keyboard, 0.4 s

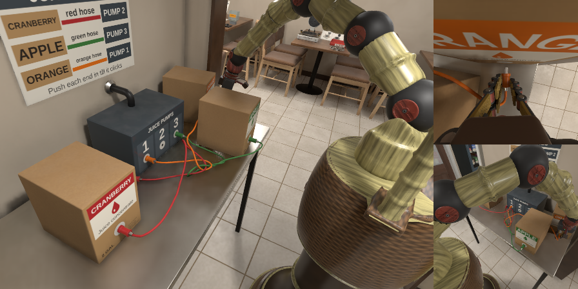R 71 619 1186, -21 98 3, 17 1 99, 19. Base. Camera 686, 5 58 81, 100 -9 0

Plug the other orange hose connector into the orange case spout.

> a9 r1 s1 e1 x19
